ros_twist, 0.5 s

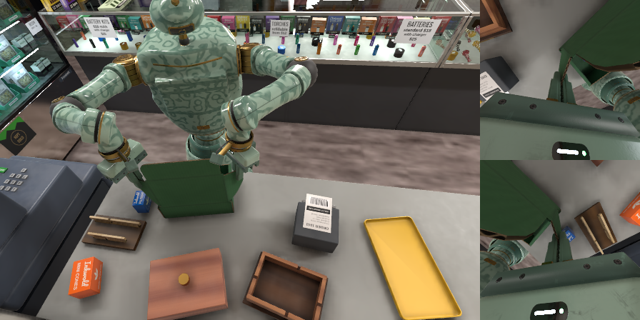R 607 -137 1018, 7 8 -99, 81 -58 1, 2. L 609 148 1013, 7 -9 -99, -83 -56 -1, 2. Base. Camera 1032 159 1601, -63 0 -78, 7 100 -6

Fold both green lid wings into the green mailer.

right_twist: {linear: {x: -0.028, y: 0.024, z: -0.002}, angular: {x: 0.02, y: -0.07, z: -0.70}}
right_gripper: {position: 0.000}
left_twist: {linear: {x: -0.029, y: -0.023, z: -0.003}, angular: {x: 0.00, y: -0.06, z: 0.73}}
left_gripper: {position: 0.000}
cmd_vel: {linear: {x: 0.000, y: 0.000}, angular: {z: 0.000}}
